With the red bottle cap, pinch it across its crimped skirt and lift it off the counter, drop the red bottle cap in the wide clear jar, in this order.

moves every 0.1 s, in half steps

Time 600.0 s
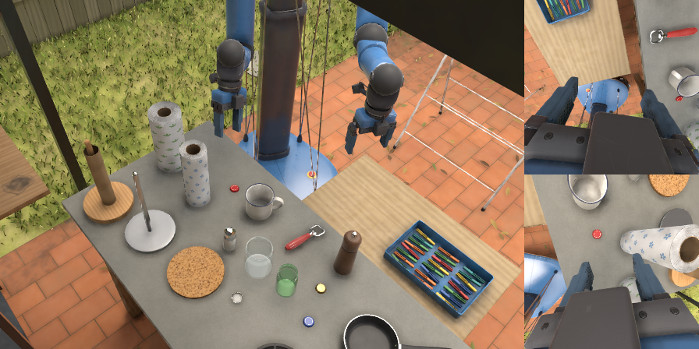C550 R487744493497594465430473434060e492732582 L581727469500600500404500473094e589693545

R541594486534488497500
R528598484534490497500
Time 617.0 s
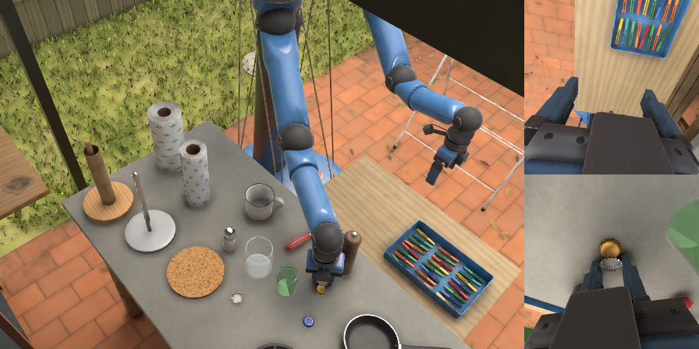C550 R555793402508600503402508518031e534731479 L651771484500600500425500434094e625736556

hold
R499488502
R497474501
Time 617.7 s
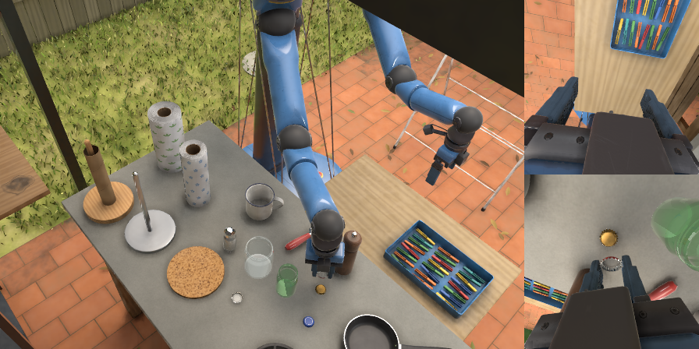C550 R553782402508600500402508516031e533736481 L651771484500600500425500434094e625736556

R455420509474490502500
R441422513470486503500
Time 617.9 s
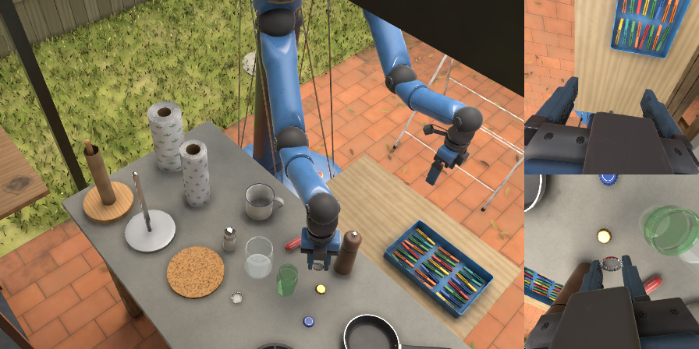C550 R549773403508599491401509512031e531740484 L651771484500600500425500434094e625736556

R430434516467486504500
R421446517467486506500
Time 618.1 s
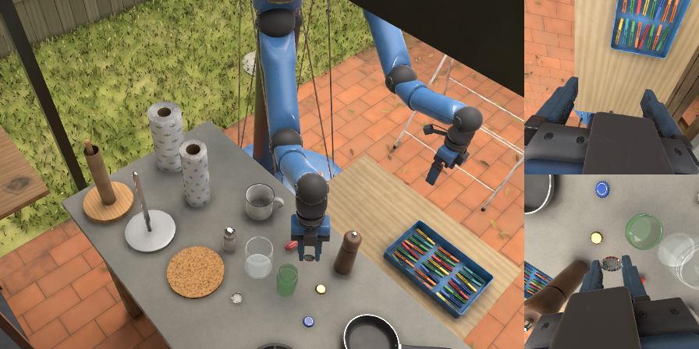C550 R540763405507597476400508504031e527746488 L651771484500600500425500434094e625736556

R412462520466488508500
R407478523468488509500
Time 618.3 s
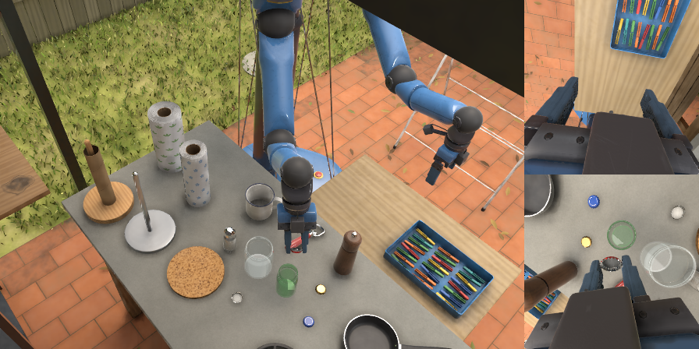C550 R533759406506594466400507499031e523751493 L651771484500600500425500434094e625736556

R411496522474490509500
R423512520481492507500
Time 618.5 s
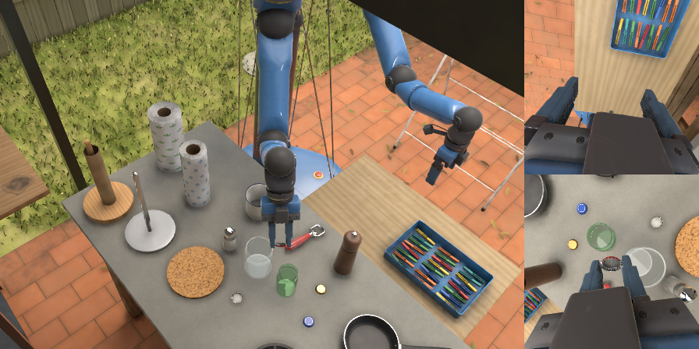C550 R521758410505589454400502493031e518756499 L651771484500600500425500434094e625736556

R442524517489496503500
R458526514
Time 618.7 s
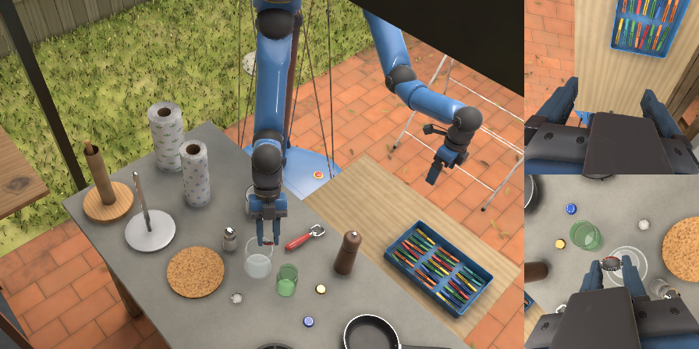C550 R514761412505587450400501491031e515759503 L651771484500600500425500434094e625736556

R472522508497500501500
R482518505
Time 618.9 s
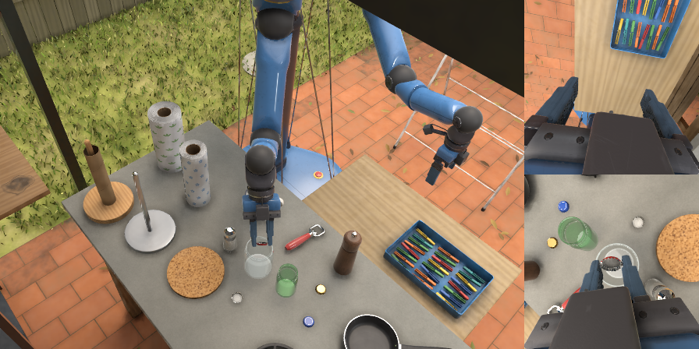C550 R510763413505586449400500491031e514761506 L651771484500600500425500434094e625736556

hold
hold
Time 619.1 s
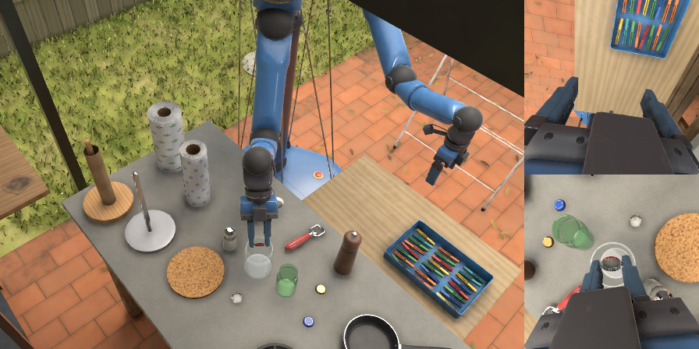C550 R509764413505586449400500491031e513761507 L651771484500600500425500434094e625736556

hold
R500500500
R500500500500500500540
R499498502500500500540
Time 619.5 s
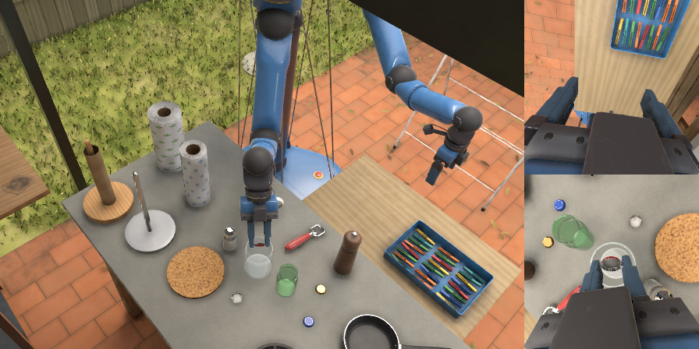C550 R509765413504586449400500491031e514761507 L651771484500600500425500434094e625736556

R499496502500500500540
R500494500500500500540
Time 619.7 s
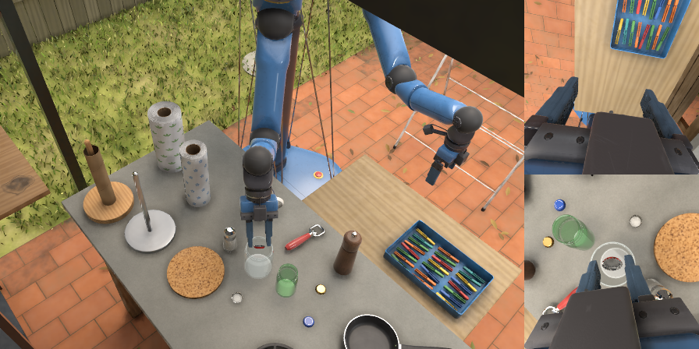C550 R509764413504586449400500491038e513761507 L651771484500600500425500434094e625736556

R500492500500500500540
R499486502500500500535
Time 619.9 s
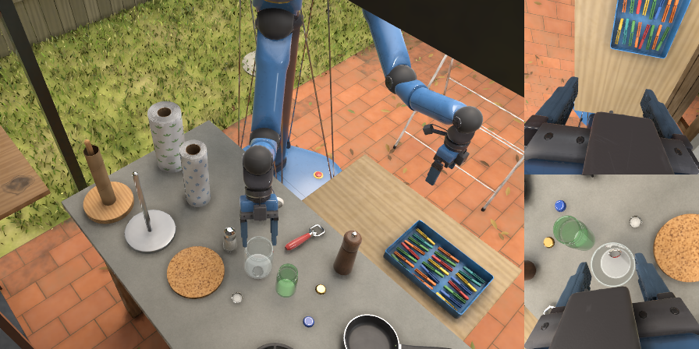C550 R509763413504586449400500491071e513761506 L651771484500600500425500434094e625736556

R499476504
R499464510
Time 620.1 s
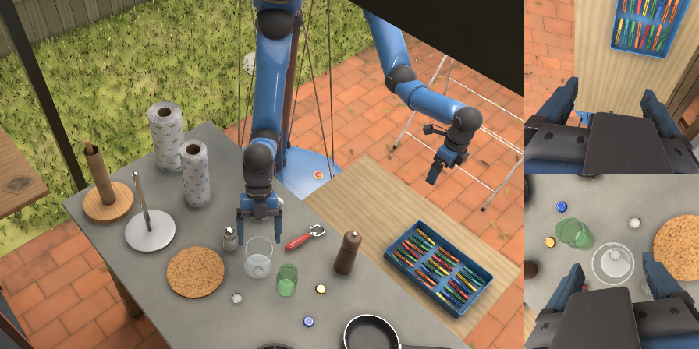C550 R509761413504586449400500491093e513760505 L651771484500600500425500434094e625736556

R498452520
R498444533
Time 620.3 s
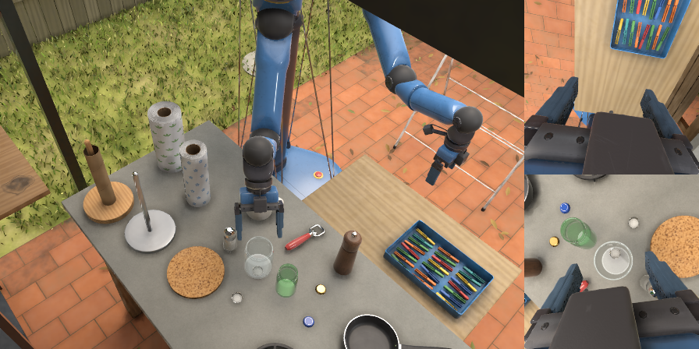C550 R509756415504586449400500491094e513759504 L651771484500600500425500434094e625736556

R497450537
R497472522
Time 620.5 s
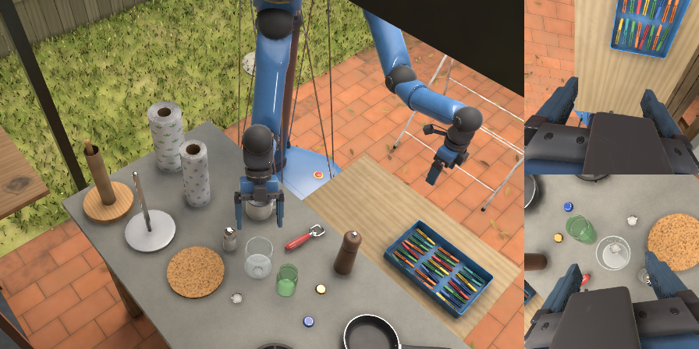C550 R509750420504586449400500491094e513759503 L651771484500600500425500434094e625736556

R498492506
hold
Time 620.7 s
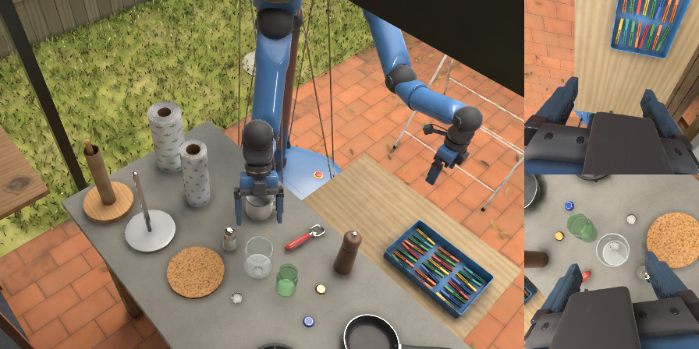C550 R509749420504586449400500491094e512759503 L651771484500600500425500434094e625736556

hold
hold
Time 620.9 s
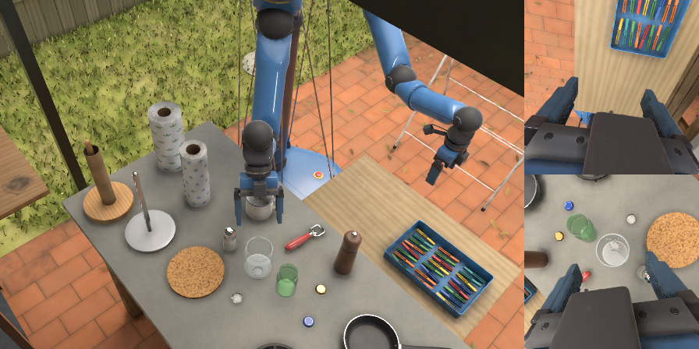C550 R509749420504586449400500491094e512759503 L651771484500600500425500434094e625736556

hold
hold
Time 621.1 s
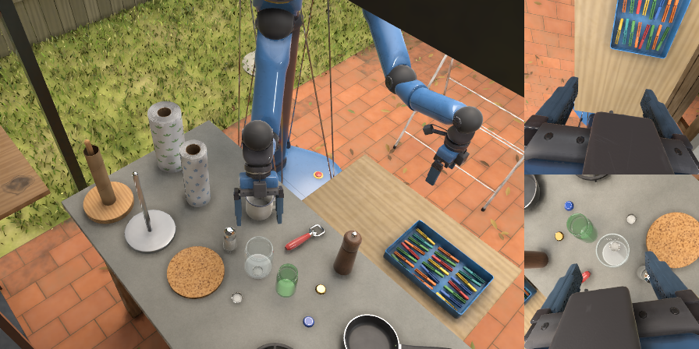C550 R509749420504586449400500491094e512759503 L651771484500600500425500434094e625736556

hold
hold
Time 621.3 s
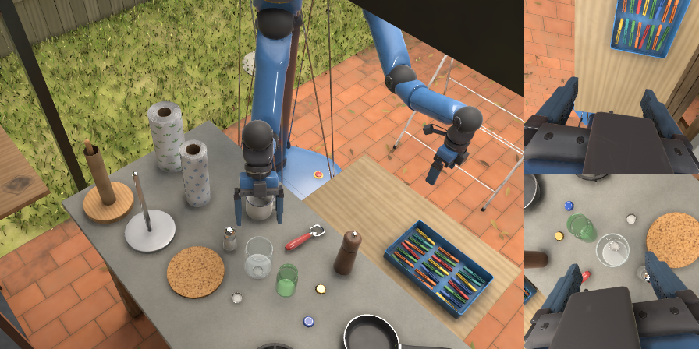C550 R509749420504586449400500491094e512759503 L651771484500600500425500434094e625736556

hold
hold
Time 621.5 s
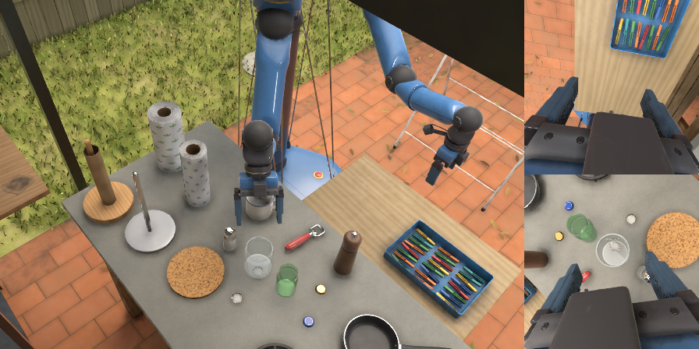C550 R509749420504586449400500491094e512759503 L651771484500600500425500434094e625736556

done
